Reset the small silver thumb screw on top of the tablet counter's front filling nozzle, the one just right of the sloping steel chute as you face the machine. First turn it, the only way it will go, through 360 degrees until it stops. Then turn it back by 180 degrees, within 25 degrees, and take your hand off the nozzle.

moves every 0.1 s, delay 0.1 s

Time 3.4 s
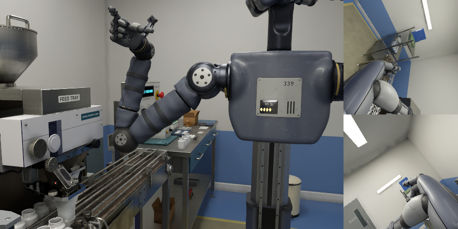C507 R473465454535497406414459469072t515488623i515606624m506544575r490540566l479539560e462555495 L555448407401487497503458591096t515512623i521394624m504394625r487393622l472396602e653479383

hold
R495498490500502503500t500507502i500493502 L501499500
R490497478499505507500t500512501i500489501
R484500467498507511500t500511501i500488501
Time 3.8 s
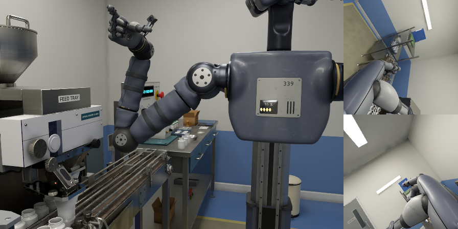C507 R472464451534498406415456470067t515491624i515601625m506544575r490540566l479539560e462555495 L555448408401487497503458591096t515512623i521394624m504394625r487393622l472396602e653479383

R480504460497508516500t500511500i500488500
R477510455496509521500t500510500i500488500
R477516454495511525500t500511500i500488500
R481524456494512527500t500511500i500488500
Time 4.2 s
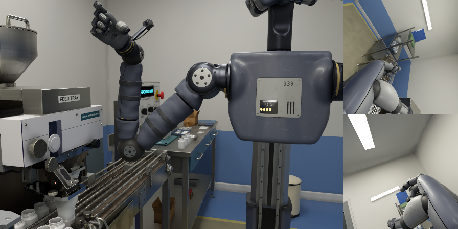C507 R462467434522502403427434482043t515506625i516585625m506544575r490540566l479539560e467562492 L555448407401487497503458591096t515512623i521394624m504394625r487393622l472396602e653479383

R485530459493512527500t500510500i500488500
R490539465493513525500t500510500i500495500
R494546473494514522500t500509500i500495500
R497552487496514515500t500501499i500495499m500500499l500500499
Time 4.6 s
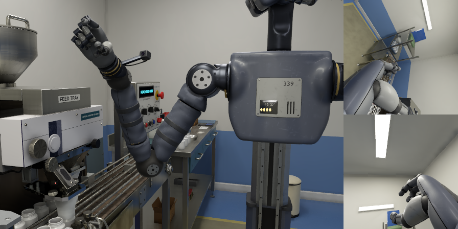C507 R456481417504498400455411500025t515519625i516573626m506544575r490540566l479539560e483575491 L555448407401487497503458591096t515512623i521394624m504394625r487393622l472396602e653479383

R499555501498512506500t501507499i501487498m500500497r500500498l500500498
R500554514500509496500t500501500i500498500m501500500r500500499l500500499
R500551523501506489500t500510499i500494499m500500499r500500499l500500499
R500548528501504484500t499500500i499505501m500500502r500500501l500500501
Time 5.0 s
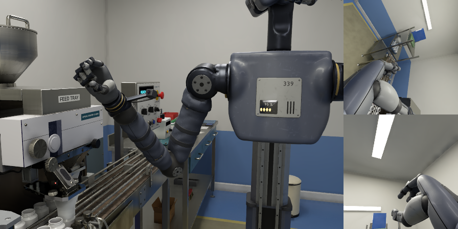C507 R455504419488497401459409508016t516524624i516566625m507543573r490540565l479539559e501581509 L555448408401487498503458591096t515512623i521394624m504394625r487393622l472396602e653479383

R497547531501504480500e549494542
R494545534499506477500e546487541
R493543535497508477500e534475550
R492542536496509478500e525469550
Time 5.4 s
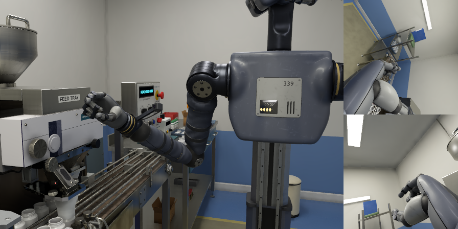C507 R453526434479500402432428515018t515524624i515569625m506544575r490540566l479539559e524575535 L555448407401487498503458591096t515512623i521394624m504394625r487393622l472396602e653479383

R490543537496511478500e521469542
R490543537495512479500e518470535
R491543536494513480500e520476524
R492542536494514480500e528487510
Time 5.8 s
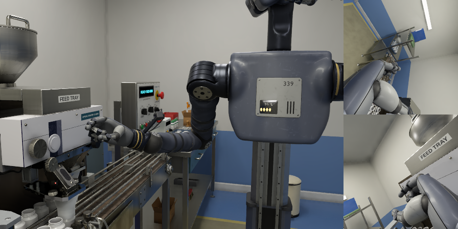C507 R448545451462502407417454533018t515524624i515569625m506544575r490540566l479539560e533563549 L555448408401487498503458591096t515512623i521394624m504394625r487393622l472396602e653479383

R492542536495515480500e533494501
R492542535496515481500e522491504
R491541535497514482500e508486510
R490539532498512482500e501487512
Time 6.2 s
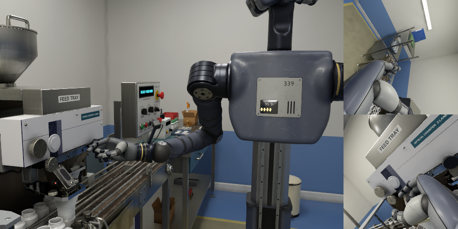C507 R444563466445508417418481553018t515524624i515569625m506544575r490540566l479539560e543558552 L555448407401487497503458591096t515512623i521394624m504394625r487393622l472396602e653479383

R490535528500510483500
R492529521502507485500
R494523516503505488500
R496517511503503491500
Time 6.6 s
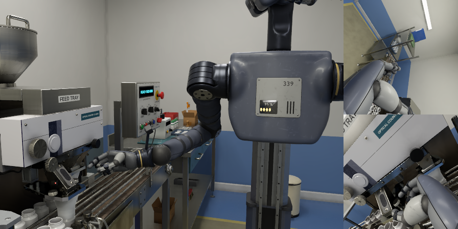C507 R441576476439522424422498562018t515524624i515569625m506544575r490540566l479539560e540554556 L555448408401487497503458591096t515512623i521394624m504394625r487393622l472396602e653479383

R498512507502502493500
R499506503
R499502501501500499500
hold
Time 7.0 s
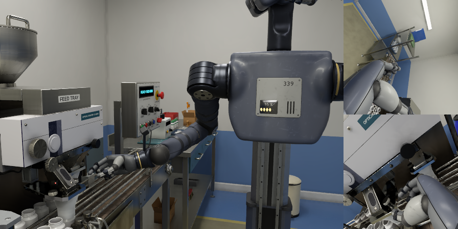C507 R440580478439527425423502564018t515524624i515569625m506544575r490540566l479539560e538552558 L555448408401487497503458591096t515512623i521394624m504394625r487393622l472396602e653479383

R500499500
hold
hold
R500499500
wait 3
R494501496
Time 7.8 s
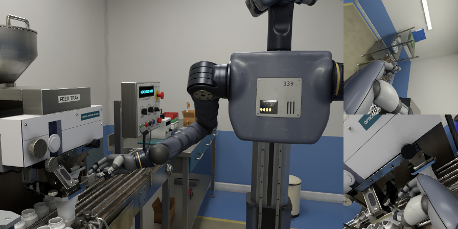C507 R440579478439528426423502564018t515524624i515569625m506544575r490540566l479539560e538552558 L555448407401487497503458591096t515512623i521394624m504394625r487393622l472396602e653479383

R488503493
R483504489500501500500
R481505487500502500500
R483504485500502500500
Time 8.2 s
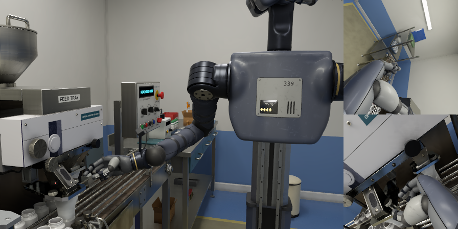C507 R434581475439527426423502564018t515524624i515569625m506544575r490540566l479539560e530556555 L555448408401487497503458591096t515512623i521394624m504394625r487393622l472396602e653479383

R486502486500502500500
R490500489500502500500t501505499i501494499m500500499r500500499
R493500492t500503500i499497500m500500499r499500500
R495500495t500504500i499496500m499500500
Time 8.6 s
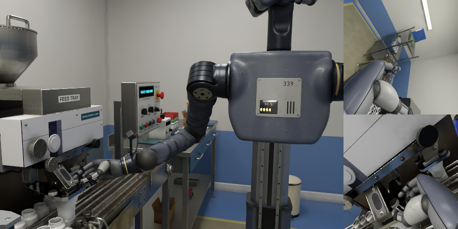C507 R429582470437527428425502566016t515525624i516568625m506544574r490540566l479539560e524560552 L555448407401487497503458591096t515512623i521394624m504394625r487393622l472396602e653479383

R497500497t500502501i500497501m500500501
Rt500503501i501495500
Rt500499500i501494500r501500500
Rt501506498i501492497m500500499r501500499
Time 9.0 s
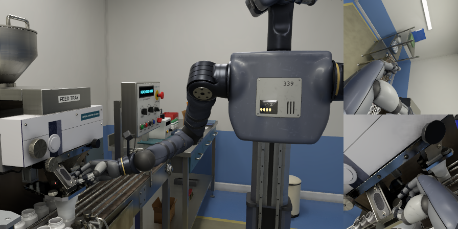C507 R428582469436527428425502566011t515528625i516564626m506543575r490540566l478539560e522561551 L555448408401487497503458591096t515512623i521394624m504394625r487393622l472396602e653479383

Rt501515495i502485494m500500497r500500497l501500497
R500500499t502522493i503479492r500500497
R500500499500498500500i503480493m500500497r500500497
R499500500500494500500t502520494m500500497r500500497l501501497
R495500500500480500500m500500497r500500497
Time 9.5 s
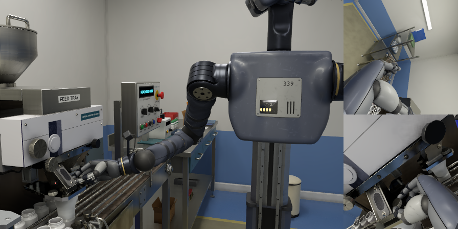C507 R428582469438527427424502565008t515530624i515563625m506544571r490540562l479539557e522560552 L555448408401487497503458591096t515512623i521394624m504394625r487393622l472396602e653479383

R492500500500467500500m500500497r500500497l500500498
R492499500500463500500m500500497r500501497l500500498
R492500499500465500500
R493501498500468499500m500500497r500501498l500501498
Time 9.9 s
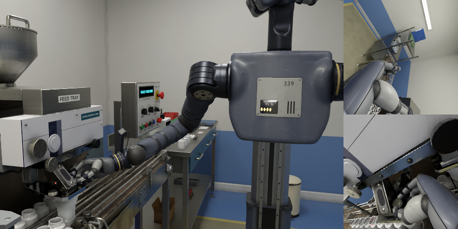C507 R427581469469527409405501532008t515530624i515562625m507544568r490540559l479540554e518550559 L555448408401487498503458591096t515512623i521394624m504394625r487393622l472396602e653479383

R495501498501474499500
R497500498501480500500t502516495i503484495m500500498
R499500499500489500500t501506498i501494498m500500501
R500500500500498500500t500499500i500501500r500500501l500499501
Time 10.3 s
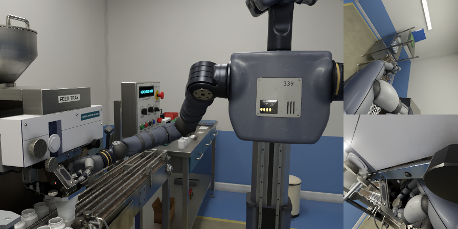C507 R426582469506528404400502494009t515530624i515562625m507544565r490541557l479541552e515554556 L555448408401487497503458591096t515512623i521394624m504394625r487393622l472396602e653479383

R503500500500511500500t500498500i500502500e514502501
R506500499500523500500t500497500i500503500m500500501
R507499498499529501500
R506498498499531501500e496481512
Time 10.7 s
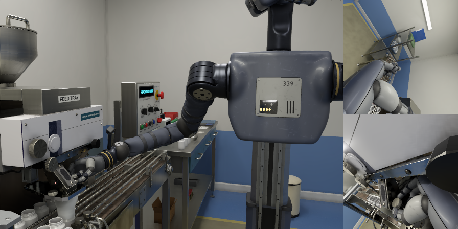C507 R426582469494528404400502507013t515527624i516565625m507544566r491541558l478540553e518553557 L555448408401487497503458591096t515512623i521394624m504394625r487393622l472396602e653479383

R505499499500534501500e505506497
R505502499501536499500t499500500i499500500m500500503r500499502l501500502e517534479
R506502498500529499500t500505500i500496500m499500508r500499508l501499507e517539473
R504501497500518500500
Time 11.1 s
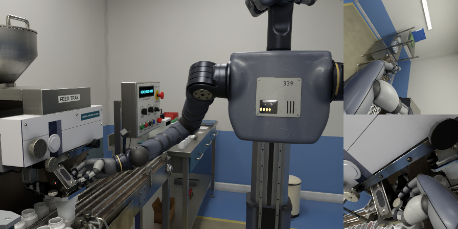C507 R427581469445527421418502557015t515526624i515566625m507544569r491540560l479539554e522558553 L555448408401487497503458591096t515512623i521394624m504394625r487393622l472396602e653479383

Ri500495500l500500504
R498500500500500500500t500499500i500498499m500500501
R496500501500487500500t500507498i501490497m500500499r499500499l500501499
R493500501500472500500t502516495i503483494m500500497r500500497l500500497
